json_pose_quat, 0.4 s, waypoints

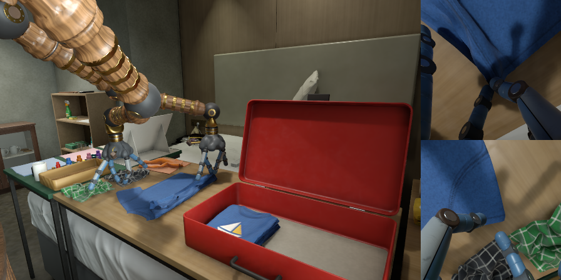R 410 401 69, 0 0 -100, -32 95 0, 27, tips 0 -23 179, 146 0 157, 0 23 179, -146 0 158. L 793 218 65, 0 0 -100, -31 95 0, 0, tips 0 11 182, 123 0 175, 0 -7 182, -116 0 177. Base. Camera 54 -756 502, 58 78 -23, 79 -61 -4
{"right": {"position": [0.410, 0.401, 0.069], "rotation": [0.002, -0.161, 0.987, -0.001], "gripper": 0.027, "thumb": [0.000, -0.023, 0.179], "index": [0.146, 0.000, 0.157], "middle": [0.000, 0.023, 0.179], "ring": [-0.146, 0.000, 0.158]}, "left": {"position": [0.793, 0.218, 0.065], "rotation": [0.002, 0.159, -0.987, -0.001], "gripper": 0.000, "thumb": [0.000, 0.011, 0.182], "index": [0.123, 0.000, 0.175], "middle": [0.000, -0.007, 0.182], "ring": [-0.116, 0.000, 0.177]}, "base": [0.000, 0.000, 0.000]}

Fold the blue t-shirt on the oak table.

{"right": {"position": [0.410, 0.401, 0.068], "gripper": 0.028, "thumb": [0.000, -0.024, 0.179], "index": [0.146, 0.000, 0.158], "middle": [0.000, 0.024, 0.179]}, "left": {"position": [0.799, 0.206, 0.057], "thumb": [0.000, -0.009, 0.170], "index": [0.129, 0.000, 0.170], "middle": [0.000, 0.018, 0.168]}}
